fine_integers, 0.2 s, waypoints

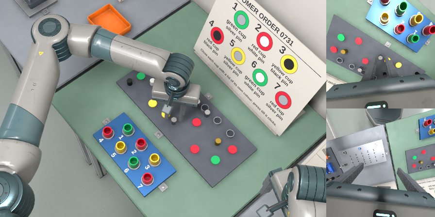R 662 38 216, 0 0 -100, 0 100 0, 128. L 540 442 53, -1 0 -100, -89 45 1, 32. Camera 323 -109 1267, 14 43 -89, 96 -30 1
66204,3819,21610,-11,-31399,32,12800,53996,44184,5299,16363,-26726,-41,3184

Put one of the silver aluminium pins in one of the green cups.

66187,3812,21617,-12,-31410,23,12800,54048,44126,4746,16399,-26770,-25,3184
